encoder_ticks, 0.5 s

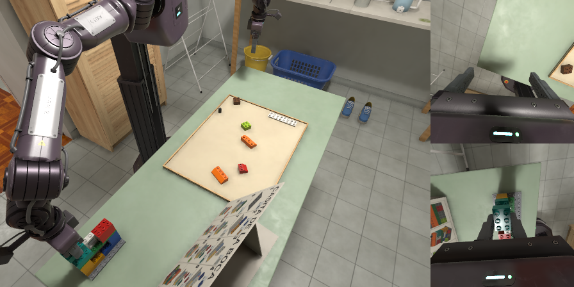R joints 67 103 -108 44 -63 31 -33, 88 -801 140, 0 0 -100, -95 33 0, 31. L joints -48 130 27 120 -54 10 149, 403 279 178, 0 0 -100, 0 -100 0, 110. Torso joints 801. Base. Camera 478 -962 795, -14 66 -74, 97 22 1
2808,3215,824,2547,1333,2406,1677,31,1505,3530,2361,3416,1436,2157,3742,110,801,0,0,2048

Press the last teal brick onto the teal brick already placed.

2826,3200,751,2553,1395,2432,1721,0,1505,3530,2361,3415,1436,2157,3742,110,801,0,0,2048
